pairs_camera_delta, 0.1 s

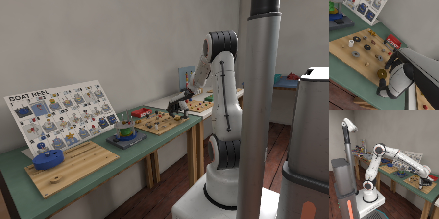R 86 60 1165, 5 95 32, -80 -15 57, 24, tips 23 35 155, 24 98 156, 8 62 106, -14 57 94, -31 55 84. Base. Camera 426, -8 -95 -30

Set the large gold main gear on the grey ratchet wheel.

position x=+0 y=+0 z=+0 rotation rx=+0.1 ry=+0.0 rz=+0.0 grip=-4 thumb thumb_x=+1 thumb_y=+5 thumb_z=+0 index index_x=+0 index_y=-4 index_z=+0 middle middle_x=+0 middle_y=+0 middle_z=+0 ring ring_x=+0 ring_y=+0 ring_z=+0 little little_x=+0 little_y=+0 little_z=+0 | base forward=+0 left=+0 turn_left=+0.0
